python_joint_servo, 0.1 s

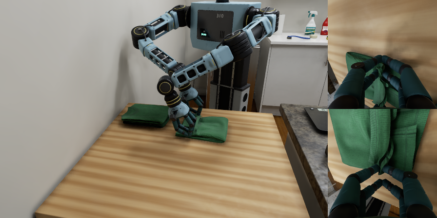R joints 73 19 -109 98 -93 49 -39, 326 61 885, -20 37 -91, 40 -82 -42, 1, tips 19 -11 130, 19 6 128, -19 5 128, -19 -5 128. L joints 79 6 -115 55 -89 87 -13, 490 135 885, -21 37 -91, 39 -82 -42, 0, tips 18 4 131, 19 -6 132, -19 -11 131, -19 6 130. Torso joints 804. Base. Camera 1239 678 1425, -67 -61 -43, -67 75 -2
right.servo_j([1.278, 0.323, -1.911, 1.716, -1.629, 0.848, -0.679])
right.gripper.move(0.001)
right.move_thumb(0.019, -0.011, 0.130)
right.move_index(0.019, 0.006, 0.128)
right.move_middle(-0.019, 0.005, 0.128)
right.move_ring(-0.019, -0.005, 0.128)
left.servo_j([1.378, 0.111, -2.016, 0.965, -1.547, 1.510, -0.225])
left.gripper.move(0.000)
left.move_thumb(0.018, 0.004, 0.131)
left.move_index(0.019, -0.006, 0.132)
left.move_middle(-0.019, -0.011, 0.131)
left.move_ring(-0.019, 0.006, 0.130)
torso.move(0.804)
base.move(0.000, 0.000, 0.000)

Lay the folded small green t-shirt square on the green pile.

right.servo_j([1.277, 0.320, -1.910, 1.710, -1.627, 0.849, -0.682])
right.gripper.move(0.000)
right.move_thumb(0.019, 0.002, 0.124)
right.move_index(0.019, -0.010, 0.119)
right.move_middle(-0.019, -0.010, 0.119)
right.move_ring(-0.019, 0.011, 0.120)
left.servo_j([1.378, 0.116, -2.017, 0.970, -1.549, 1.507, -0.224])
left.move_thumb(0.018, -0.013, 0.122)
left.move_index(0.019, 0.020, 0.116)
left.move_middle(-0.019, 0.012, 0.118)
left.move_ring(-0.019, -0.015, 0.118)
